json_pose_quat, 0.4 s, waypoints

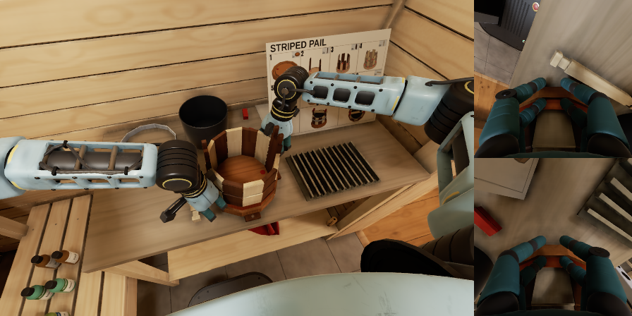R 468 -218 868, -8 15 -99, -87 -50 0, 19, tips 18 -18 131, 19 18 131, -19 18 131, -19 -18 131. L 344 -4 868, 8 -14 -99, 87 50 0, 20, tips 19 19 131, 19 -18 131, -19 -18 131, -19 20 131. Base. Head -15 54. Camera 124 -20 1364, 56 -15 -81, -26 -96 0
{"right": {"position": [0.468, -0.218, 0.868], "rotation": [0.043, -0.862, 0.500, 0.072], "gripper": 0.019, "thumb": [0.018, -0.018, 0.131], "index": [0.019, 0.018, 0.131], "middle": [-0.019, 0.018, 0.131], "ring": [-0.019, -0.018, 0.131]}, "left": {"position": [0.344, -0.004, 0.868], "rotation": [0.070, 0.500, 0.862, -0.040], "gripper": 0.020, "thumb": [0.019, 0.019, 0.131], "index": [0.019, -0.018, 0.131], "middle": [-0.019, -0.018, 0.131], "ring": [-0.019, 0.020, 0.131]}, "base": [0.000, 0.000, 0.000], "head": [-0.266, 0.948]}

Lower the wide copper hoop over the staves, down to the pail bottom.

{"right": {"position": [0.470, -0.223, 0.870], "rotation": [0.045, -0.862, 0.499, 0.075], "middle": [-0.019, 0.020, 0.131], "ring": [-0.019, -0.020, 0.132]}, "left": {"position": [0.343, 0.001, 0.870], "rotation": [0.074, 0.500, 0.862, -0.041], "gripper": 0.060, "thumb": [0.019, 0.043, 0.131], "index": [0.019, -0.043, 0.131], "middle": [-0.019, -0.049, 0.130], "ring": [-0.019, 0.048, 0.130]}}
